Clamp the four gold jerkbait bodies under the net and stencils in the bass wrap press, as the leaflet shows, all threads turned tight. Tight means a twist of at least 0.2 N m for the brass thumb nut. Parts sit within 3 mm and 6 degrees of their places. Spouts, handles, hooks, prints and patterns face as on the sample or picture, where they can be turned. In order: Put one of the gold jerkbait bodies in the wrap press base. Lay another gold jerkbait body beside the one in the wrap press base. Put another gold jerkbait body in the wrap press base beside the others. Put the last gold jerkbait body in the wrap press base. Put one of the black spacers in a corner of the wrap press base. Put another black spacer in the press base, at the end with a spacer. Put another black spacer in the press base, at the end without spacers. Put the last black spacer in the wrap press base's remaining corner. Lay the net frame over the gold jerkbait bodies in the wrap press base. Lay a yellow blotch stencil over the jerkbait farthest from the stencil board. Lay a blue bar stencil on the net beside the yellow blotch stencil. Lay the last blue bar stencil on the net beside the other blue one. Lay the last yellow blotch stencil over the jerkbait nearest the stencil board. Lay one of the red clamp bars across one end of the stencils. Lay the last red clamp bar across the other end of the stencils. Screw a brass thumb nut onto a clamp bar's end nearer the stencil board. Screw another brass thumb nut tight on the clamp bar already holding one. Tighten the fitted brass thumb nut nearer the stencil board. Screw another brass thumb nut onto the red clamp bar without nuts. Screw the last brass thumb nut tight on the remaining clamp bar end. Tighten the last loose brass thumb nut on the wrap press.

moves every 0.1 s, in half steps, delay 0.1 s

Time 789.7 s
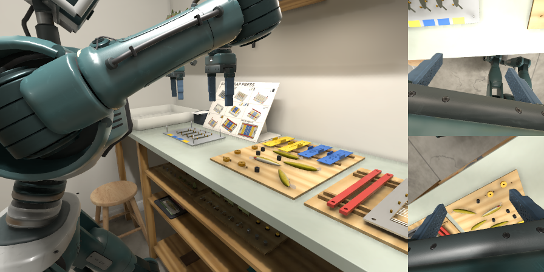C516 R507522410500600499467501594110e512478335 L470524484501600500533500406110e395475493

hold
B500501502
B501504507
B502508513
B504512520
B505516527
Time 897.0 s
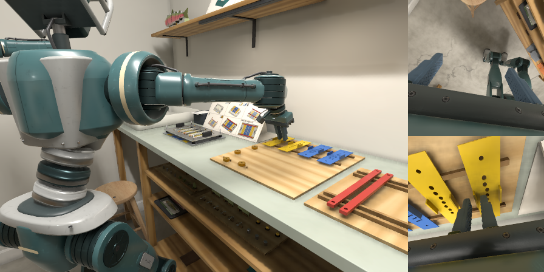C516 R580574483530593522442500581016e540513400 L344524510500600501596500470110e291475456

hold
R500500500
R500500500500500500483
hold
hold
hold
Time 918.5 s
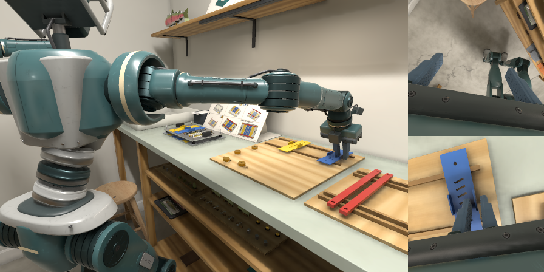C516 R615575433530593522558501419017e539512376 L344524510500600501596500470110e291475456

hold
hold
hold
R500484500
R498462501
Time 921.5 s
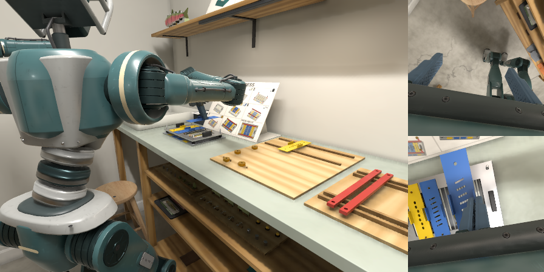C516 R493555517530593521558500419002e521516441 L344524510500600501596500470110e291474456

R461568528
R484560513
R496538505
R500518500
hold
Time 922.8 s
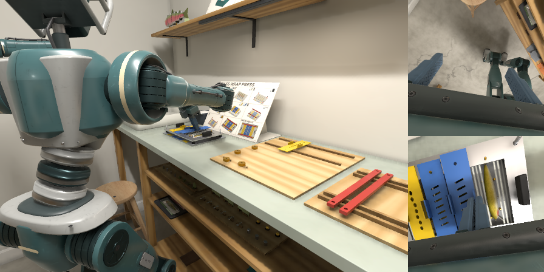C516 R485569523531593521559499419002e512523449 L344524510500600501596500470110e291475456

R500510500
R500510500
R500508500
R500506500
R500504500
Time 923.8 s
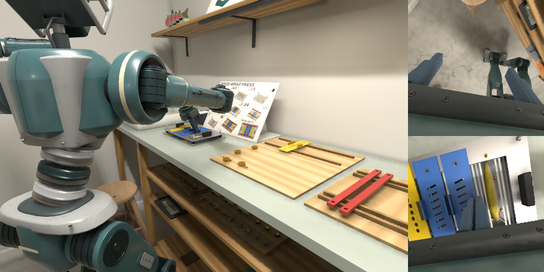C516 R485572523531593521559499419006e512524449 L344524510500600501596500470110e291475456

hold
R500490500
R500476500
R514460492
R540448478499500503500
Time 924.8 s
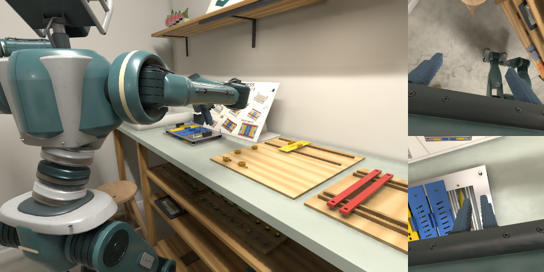C516 R505561512529594520558499419017e525519436 L344524510500600501596500470110e291475456

R609500441497500504500
R609500441e538486418
R609500441498500501500e531486419
R610500443498500501500e525484428
R609500441497500504500
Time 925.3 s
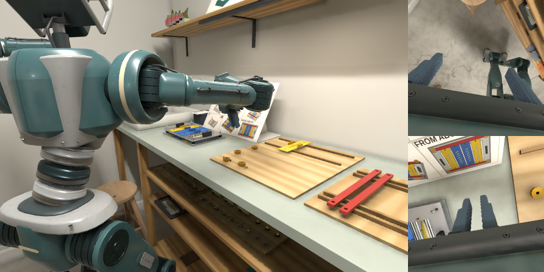C516 R534561497526595519559500419017e537517413 L344524510500600501596500471110e291474456

R609498441
R609500441497500504500
R610500443
R610500443498502501500
R607502442498502501500
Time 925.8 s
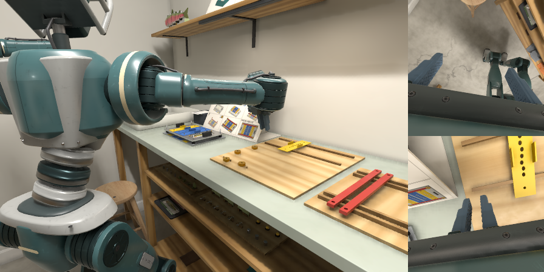C516 R563561481523596517559500419017e540514397 L344524510500600501596500470110e291475456

R607506442497500504500
R595518449
R572534461498500501500
R546540475498500501500
R521534489
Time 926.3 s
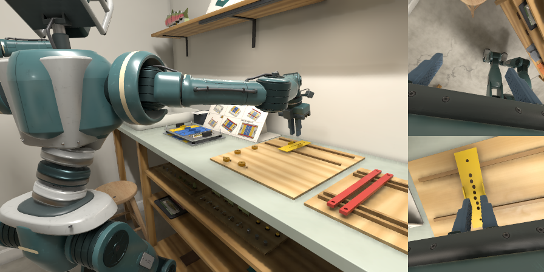C516 R589565468521597515558501419017e540514393 L344524510500600501596500470110e291475456

R505522497
hold
hold
hold
R500510500
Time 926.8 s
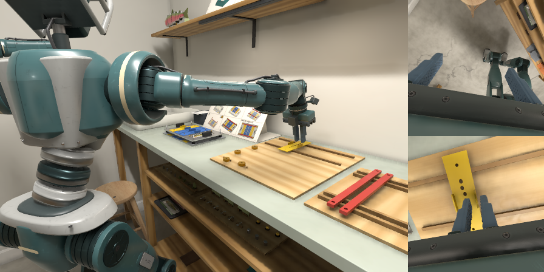C516 R592570466520597515558500419017e540515394 L344524510500600501596500470110e291475456

R498522501
R497526499
R500520500
R500512500
hold
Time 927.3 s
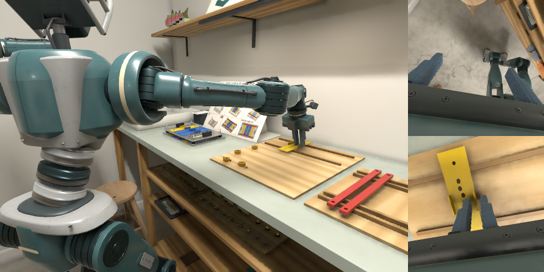C516 R592575466520597515558500419017e540516394 L344524510500600501596500470110e291475456

hold
R500500500500500500483
hold
hold
hold
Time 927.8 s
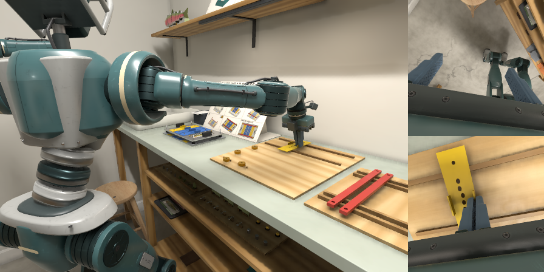C516 R592575466520597515558500419002e540517394 L344524510500600501596500470110e291475456

hold
hold
R500482500
R496462500
R471438502
R443428504
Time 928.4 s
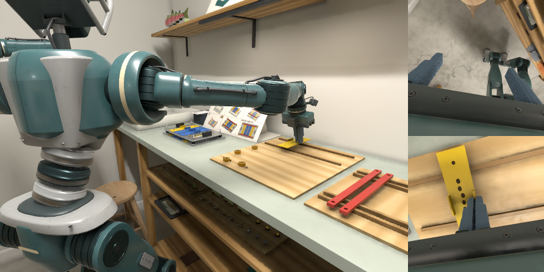C516 R591570466521597515558500419002e540516394 L344524510500600501596500470110e291475456

R409444508
R384472513
R371494513
R367500515
R369502523e501498511
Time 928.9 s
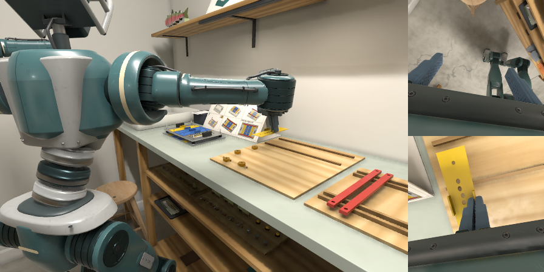C516 R563560469521597515558500419002e540512386 L344524510500600501596500470110e291475456

R371502531
R373502543
R379504554
R386502566
R392500574e483514600
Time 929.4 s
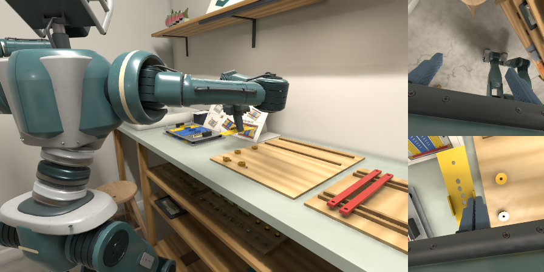C516 R530560479521597515558500419002e540514396 L344524510500600501596500471110e291475456

R399500582e471512611
R404500588e460510615
R406504592e451510611
R412508590e444506603
R425522577
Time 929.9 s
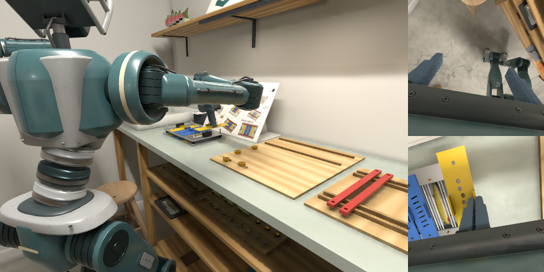C516 R504561502521597514558499419002e531518426 L344524510500600501596500470110e291475456

R443534558
R468538533
R489530513501498502500
R499516503
R502506499
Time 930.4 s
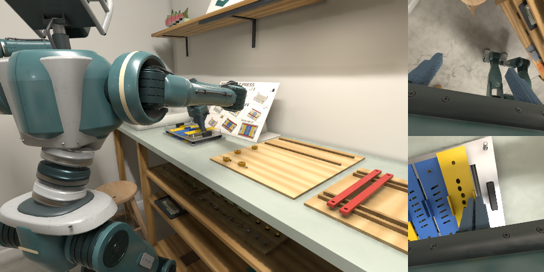C516 R493568512520597515559500419002e521521440 L344524510500600501596500470110e291475456

hold
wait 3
R499500498
hold
hold
hold
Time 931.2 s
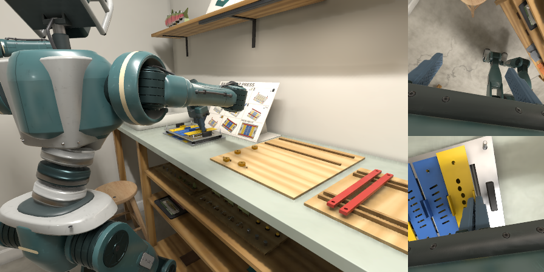C516 R493569512520597515559500419002e522521440 L344524510500600501596500470110e291475456

R500502500
R500506500501500497500
R500508500
R498508501
R500510500
R500510500
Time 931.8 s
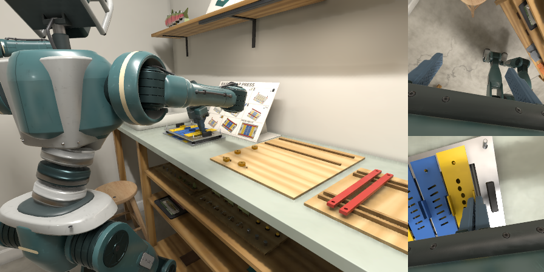C516 R493570512521597515559500419002e521522440 L344524510500600501596500470110e291475456

R500510500
R500508500
hold
hold
R500502500499500498511
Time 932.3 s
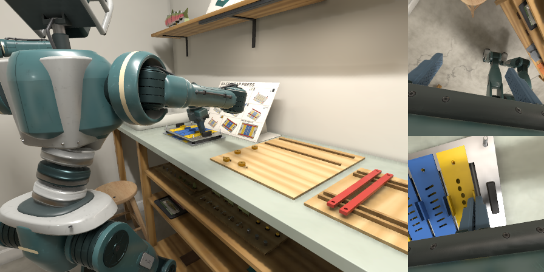C516 R493572512521597515559500419002e521523439 L344524510500600501596500470110e291475456

hold
hold
hold
R500492500
R500476500
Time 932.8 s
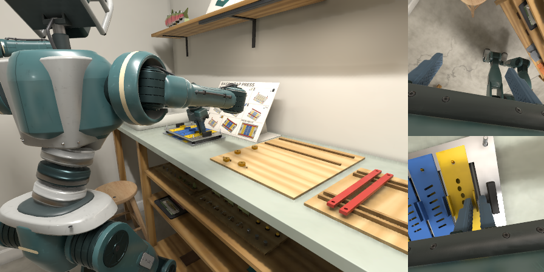C516 R493572512522597514559499419013e521523440 L344524510500600501596500470110e291475456

R510458485
R528446460499502503500
R548454429499502503507
R563474407499500503500
R569494397
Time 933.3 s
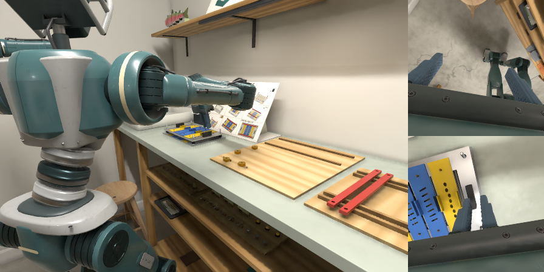C516 R500562501521597514558500419020e527519432 L344524510500600501596500470110e291475456

R570500394497500504500
R572502393
R572500393
R572502393496500502500
R571500396
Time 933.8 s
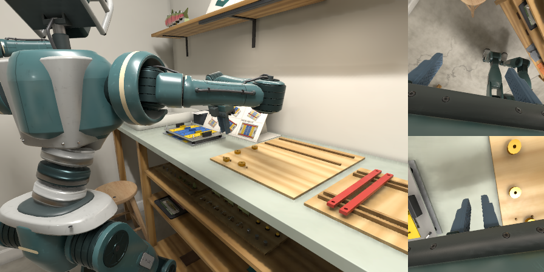C516 R519561473519597514558500419020e540516400 L344524510500600501596500470110e291475456

R570500394496500502500
R572500393497500504500
R572500393
R572500393
R573500395498500501500e454466398
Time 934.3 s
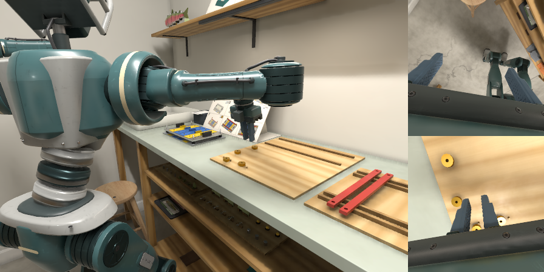C516 R539562445516598512559500419020e536506366 L344524510500600501596500470110e291475456

R572500393496500502500
R572500393497502504500
R572500393
R570500394498500501500e454488445
R570500394496500502500
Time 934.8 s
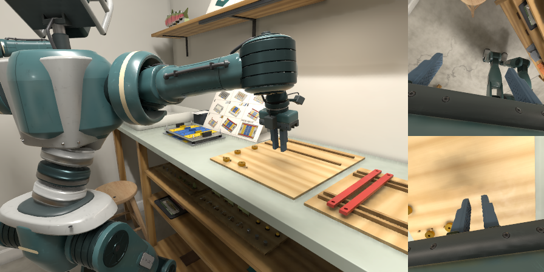C516 R558562416514598511558501418020e523497343 L344524510500600501596500470110e291475456

R570500394
R572500393498500501500
R571502396498500501500
R569508397496500502500e490510490
R562520408
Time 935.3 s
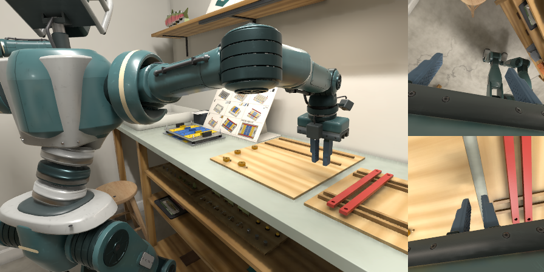C516 R577562388512599509558501418020e514496334 L344524510500600501596500471110e291474456

R548536429499500503500
R531542456
R515536481498498501500
R503524494
hold
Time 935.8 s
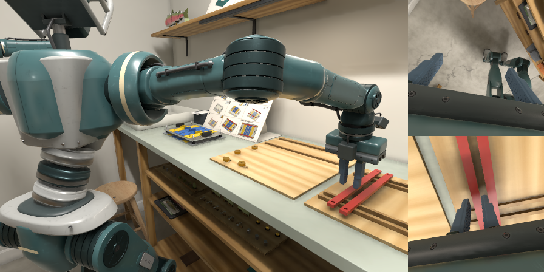C516 R586571375510599509558501419020e516499334 L344524510500600501596500470110e291475456

hold
hold
hold
R500508500
R500518500
R501520502500502500500
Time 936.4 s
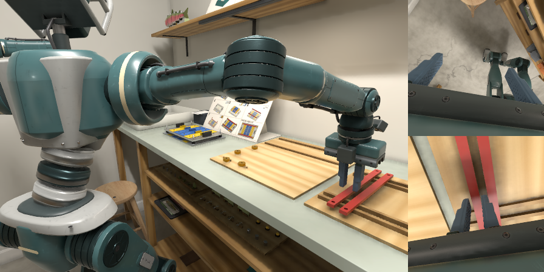C516 R586573375510599508558501419020e516499334 L344524510500600501596500470110e291475456

R501516502
R500510500
hold
hold
R500500500500500500488
